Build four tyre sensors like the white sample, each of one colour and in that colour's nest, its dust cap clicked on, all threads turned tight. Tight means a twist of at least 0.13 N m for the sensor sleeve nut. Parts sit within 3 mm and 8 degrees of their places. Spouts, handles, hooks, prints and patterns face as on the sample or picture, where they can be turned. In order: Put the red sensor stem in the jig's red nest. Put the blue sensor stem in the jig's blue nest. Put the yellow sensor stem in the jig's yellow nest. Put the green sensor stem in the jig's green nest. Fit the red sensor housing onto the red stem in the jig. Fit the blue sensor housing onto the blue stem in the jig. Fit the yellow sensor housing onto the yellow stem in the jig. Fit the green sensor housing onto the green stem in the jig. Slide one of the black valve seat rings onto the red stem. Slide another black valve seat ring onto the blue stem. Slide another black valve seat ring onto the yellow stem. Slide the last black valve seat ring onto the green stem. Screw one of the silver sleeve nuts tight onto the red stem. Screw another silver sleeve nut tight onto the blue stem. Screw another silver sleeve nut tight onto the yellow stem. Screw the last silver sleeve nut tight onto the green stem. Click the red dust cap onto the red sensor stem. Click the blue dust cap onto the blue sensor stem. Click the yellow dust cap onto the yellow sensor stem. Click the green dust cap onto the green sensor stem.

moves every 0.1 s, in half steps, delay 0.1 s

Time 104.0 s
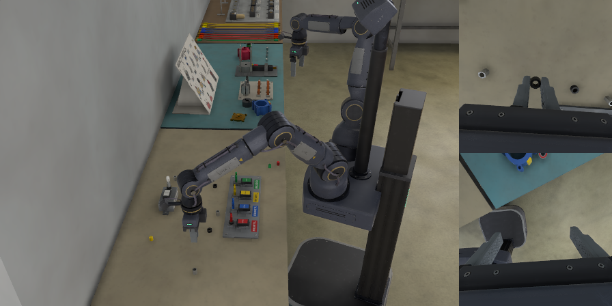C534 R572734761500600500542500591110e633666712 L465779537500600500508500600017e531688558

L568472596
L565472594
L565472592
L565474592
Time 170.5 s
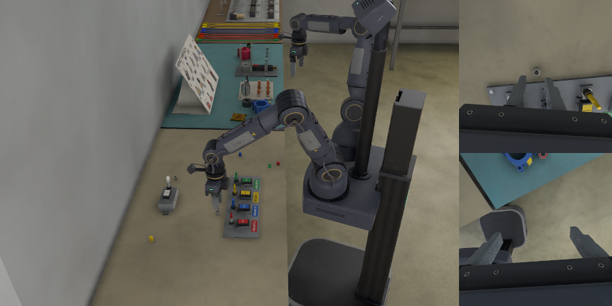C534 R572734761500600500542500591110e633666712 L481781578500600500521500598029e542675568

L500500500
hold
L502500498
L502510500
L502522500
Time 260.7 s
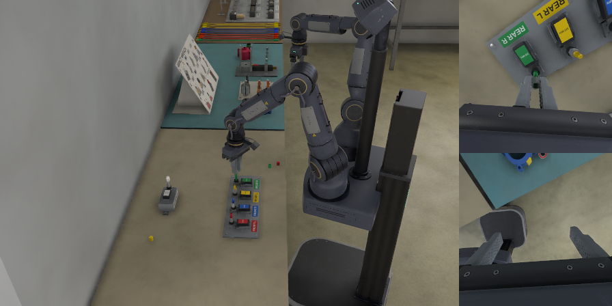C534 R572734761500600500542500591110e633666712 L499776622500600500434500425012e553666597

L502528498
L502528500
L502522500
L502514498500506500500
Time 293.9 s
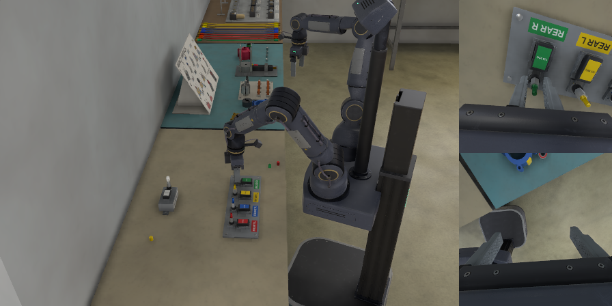C534 R572734761500600500542500591110e633666712 L499784622500600500509500400024e537676574

L502460500500498502504
L508436506500488502500
L523426517500476500500
L550440537500460500500
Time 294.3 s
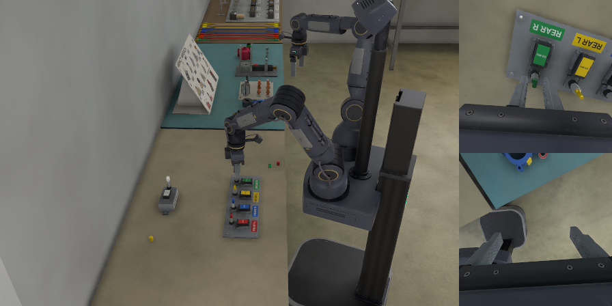C534 R572734761500600500542500591110e633666712 L499777622499600500512500401024e542674573

L579466558500448500500
L598500573500442498500
L605522578500440498500
L605534578500440498500
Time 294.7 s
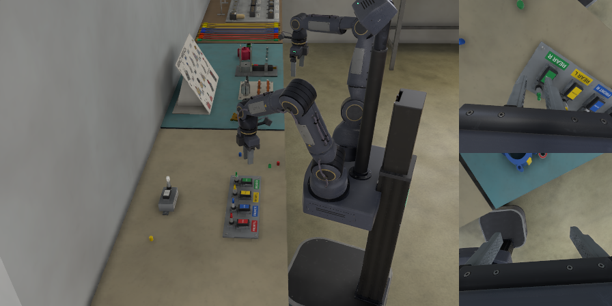C534 R572734761500600500542500591110e633666712 L513770633499600500544500410028e548670576

L602536574500440500500
L594536569502442500500
L586536561502442500500
L558530543500452500500
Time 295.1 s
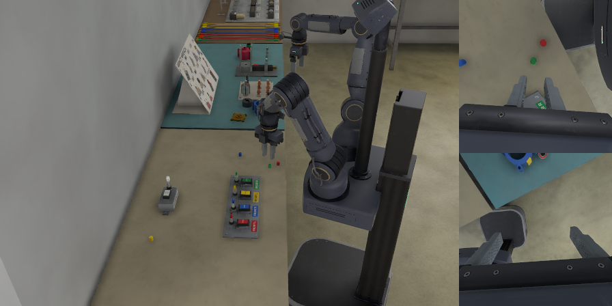C534 R572734761500600500542500591110e633666712 L536778650500600499579500439028e543670592

L538522526500464500500
L517512511502480498500
hold
hold
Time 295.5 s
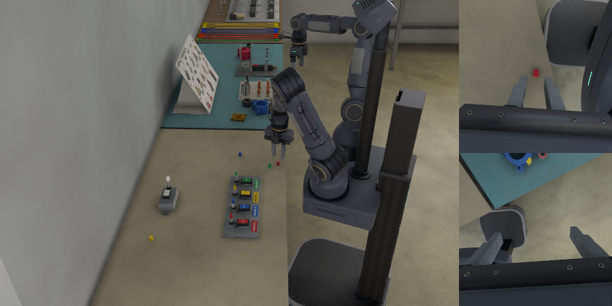C534 R572734761500600500542500591110e633666712 L543782655500600499591500458028e543670598

hold
L500510498
L500524498e483510515
L502536498e477514525
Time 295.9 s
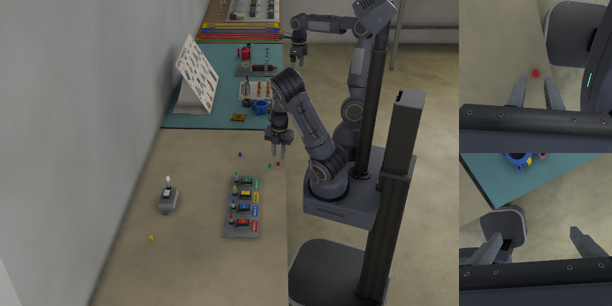C534 R572734761500600500542500591110e633666712 L543784655500600500591500458028e541671599

L502540498500500500490
L502532498
L500520498
L500508498
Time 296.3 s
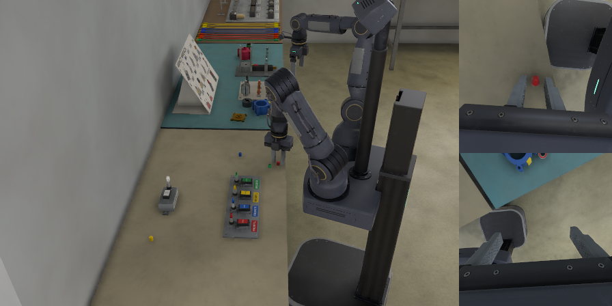C534 R572734761500600500542500591110e633666712 L543790655501600499591499458028e538673603

hold
L502500498
L502500498500500502489
hold
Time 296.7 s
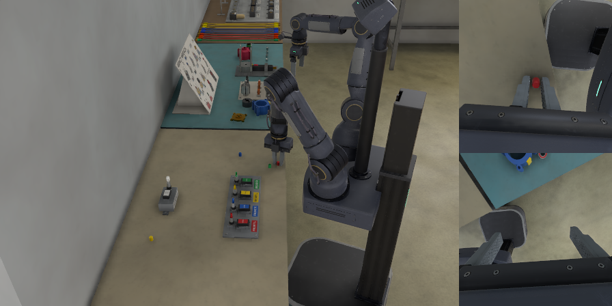C534 R572734761500600500542500591110e633666712 L543792655501600500591499458018e538674604

hold
hold
L500500498500500500495
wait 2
L500480498
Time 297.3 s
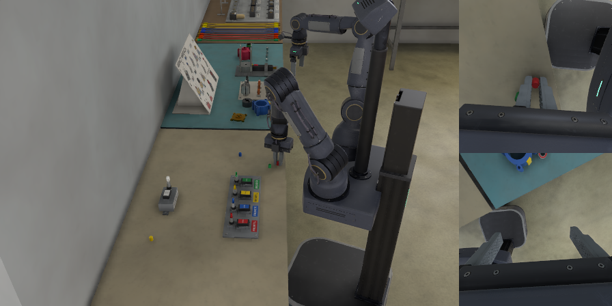C534 R572734761500600500542500591110e633666712 L543792655500600499591500458011e538674605

L498460492500498500500
L488446473500488500500
L475444447500474500500
L457452416500458500500
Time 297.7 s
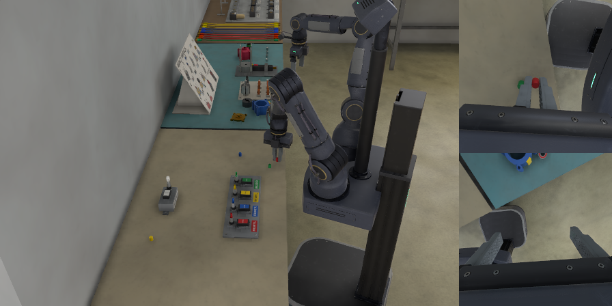C534 R572734761500600500542500591110e633666712 L541784652500600499593500463011e541671598

L446466395500448500500
L439476381500440500500
L439482379500438500500
L437482379498440500500
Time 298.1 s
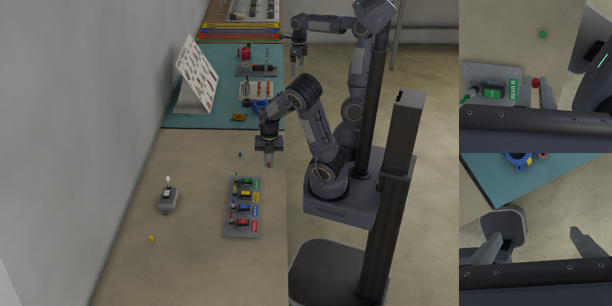C534 R572734761500600500542500591110e632666712 L528776628500600500600500506011e556667575

L437482377498438500500
L437482379498440500500
L437482379498440500500
L437482379498440502500
